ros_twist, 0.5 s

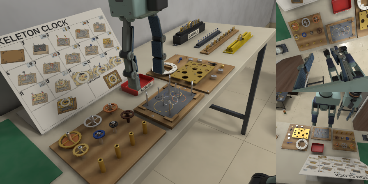R 391 156 195, -1 0 -100, -1 -100 0, 70. Base. Camera 130 451 396, 60 -60 -53, -75 -65 -11

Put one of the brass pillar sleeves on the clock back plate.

twist: {linear: {x: 0.047, y: -0.010, z: -0.215}, angular: {x: 0.00, y: -0.02, z: -0.02}}
gripper: {position: 0.028}
cmd_vel: {linear: {x: 0.000, y: 0.000}, angular: {z: 0.000}}
